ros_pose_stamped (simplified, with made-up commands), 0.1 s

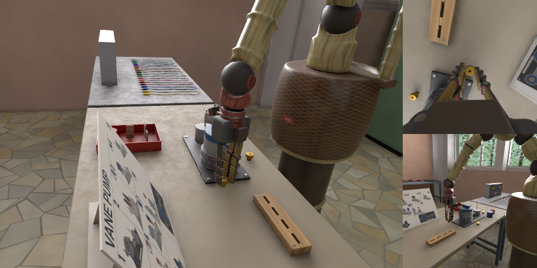R 624 144 67, 1 0 -100, 100 3 1, 24. Base. Camera 1084 655 515, -53 -73 -43, -83 56 7
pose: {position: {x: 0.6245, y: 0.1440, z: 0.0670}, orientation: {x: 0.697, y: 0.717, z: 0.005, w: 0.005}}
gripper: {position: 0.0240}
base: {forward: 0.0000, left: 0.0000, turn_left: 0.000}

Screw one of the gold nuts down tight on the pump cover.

pose: {position: {x: 0.6123, y: 0.1324, z: 0.1194}, orientation: {x: 0.540, y: 0.842, z: 0.005, w: 0.004}}
gripper: {position: 0.0000}
base: {forward: 0.0000, left: -0.0002, turn_left: 0.000}
